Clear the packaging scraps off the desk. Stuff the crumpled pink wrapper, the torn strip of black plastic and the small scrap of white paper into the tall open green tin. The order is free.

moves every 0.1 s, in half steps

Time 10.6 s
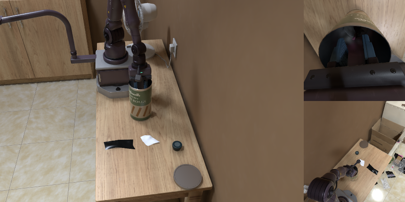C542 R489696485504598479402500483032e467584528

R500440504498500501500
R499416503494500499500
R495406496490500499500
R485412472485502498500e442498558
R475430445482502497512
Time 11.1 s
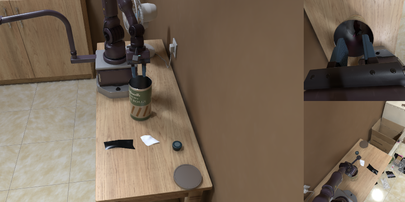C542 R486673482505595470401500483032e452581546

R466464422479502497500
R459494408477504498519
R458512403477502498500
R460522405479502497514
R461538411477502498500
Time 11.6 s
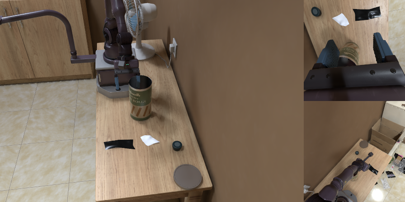C542 R476674458507588452401500486071e457582538

R464556419477504498513
R469572432477504498500
R473584446477504498510e539538396
R481592458477502498500e565552396
R489596467479500497500e580570398
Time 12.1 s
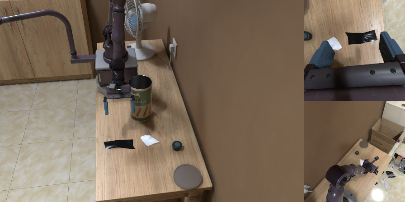C542 R469695442507576435401499488094e468590512

R487598468486502497500e579584404
R486596471492500498500e559588414
R491580478
R492560484
R495532492
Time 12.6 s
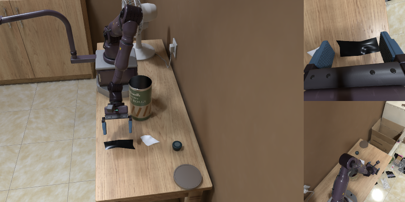C542 R466716436508572431401500489094e481610491

R497512499
hold
hold
R502520499500500500484
R501542497
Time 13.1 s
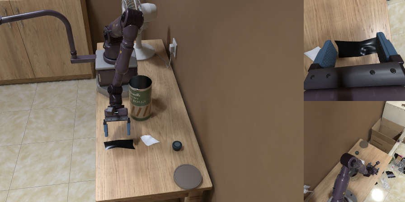C542 R466719435508572431401500489078e482613489

R501558497
R501562497
R500552500
R500536500
R500518500
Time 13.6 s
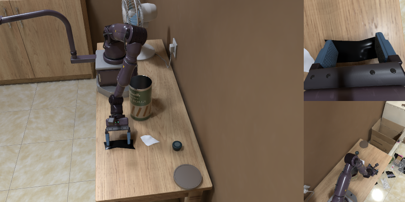C542 R466732435508572431401500489078e486626482

R500506500500500500460
R499504498501500502490
R501504497501500502490
R502504499502500499490
R499504498502500499490
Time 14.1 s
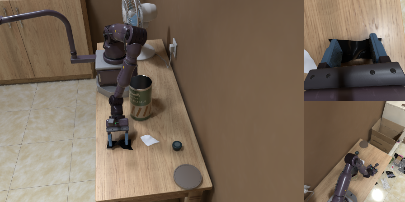C542 R466732434508572431401500489050e485627482

R498504501501500502490
R501504502501500502490
R501504502500500500490
R498504501500500500490
R498504501501500502490
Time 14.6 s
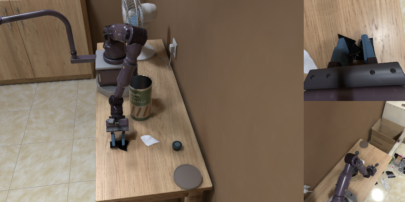C542 R466732434508572431401500489028e486627482

R498504501503500501490
R500504500502500499490
R500504500500500500490
R501504502500500500491
R501504502501500502495
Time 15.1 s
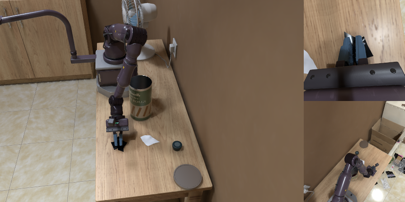C542 R466732434508572431401500489003e486627482

R501504502503500501495
hold
hold
R497472495500500500500
R494438490e476442522
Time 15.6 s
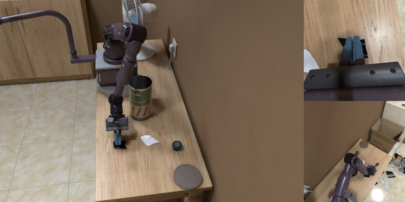C542 R466728433508572431401500489002e485625483

R492410484e466418536
R492398484e461410548
R492392484
R493390485
R494392487
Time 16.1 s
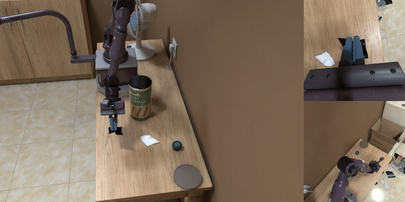C542 R464700429508572431401500489002e475602496

R495392489
R496392490502502499500
R498392497502506499500
R506400517503514501500
R518414543504520500500
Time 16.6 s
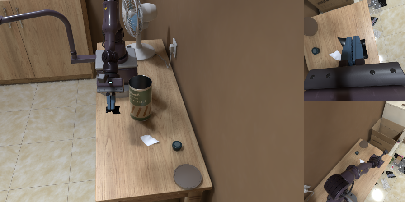C542 R464671431503574432400500496002e460586517

R528448563506522499500
R533480571506520499500
R536502581506520499500
R540514591508522497500
R543520598508524497500
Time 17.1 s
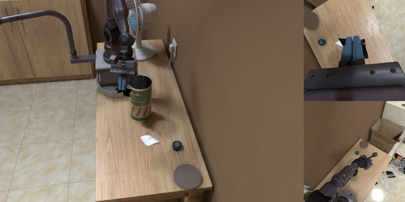C542 R474668452491577437401501516002e458582536

R544522600509524499500
R545522602509524499500
R546522603509524499500
R540522595509522499500
R533520579507518500500
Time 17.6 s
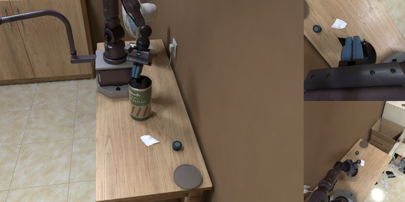C542 R485672478479581445407500537002e455581542

R522514554506512499500
R511508526504506500500
hold
R501504502
R501502502502500499500
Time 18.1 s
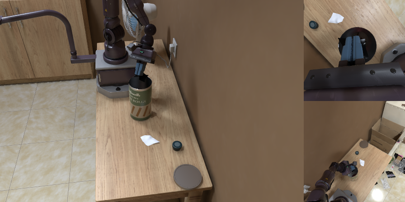C542 R487674483476582447409500540002e456581542

hold
hold
hold
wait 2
R500516500507500496500
R500532500513500494500
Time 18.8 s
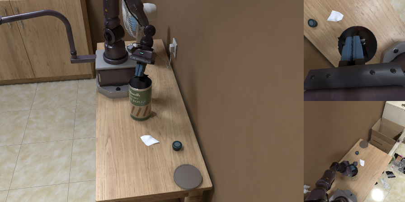C542 R487676483478584450409500540002e456581542

R500542500519500493500
R501546502521500492500
R501552502516500492500
R501554502513500494500
R501548502
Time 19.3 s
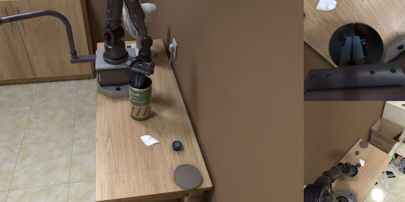C542 R487689484483592464409500541002e465583534

R500538500502500499530
R500522500
R498508501
hold
hold
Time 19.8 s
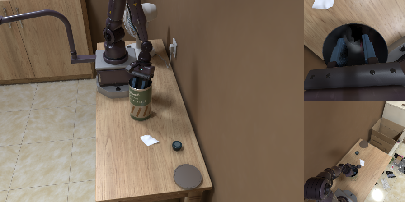C542 R487693484484592464409500540032e470584531

hold
hold
hold
hold
hold
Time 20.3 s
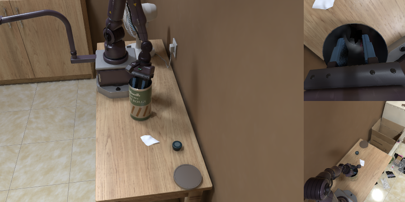C542 R487693484484592464409500540032e470584531

R503468501
R504436502
R504412500497504502500
R506406487492508505503
R513424457490508506500
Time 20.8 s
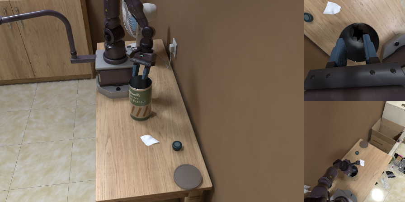C542 R488674482481590461410500544035e458582541

R521450423488510507509
R524482402486512508500
R524506395485512510511
R524528398485512510500
R522544406485512510510
